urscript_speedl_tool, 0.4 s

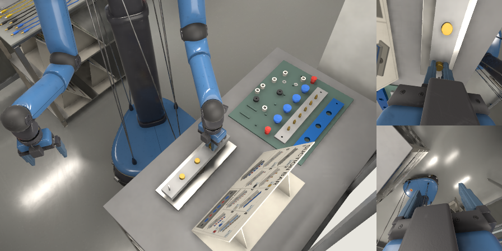R -500 974 516, 0 100 0, -96 0 -27, 94. L 44 1125 633, 0 100 0, -74 0 67, 18. Base. Camera 1207, -3 84 54, 100 4 0

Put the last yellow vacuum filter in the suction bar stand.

speedl(in_tool([0.000, 0.000, 0.000, 0.00, 0.00, 0.00]), a=5) # right
rq_move(0) # right
speedl(in_tool([0.000, -0.001, 0.007, 0.00, 0.00, 0.00]), a=5) # left
rq_move(229) # left
set_base([0.000, 0.000, 0.000])
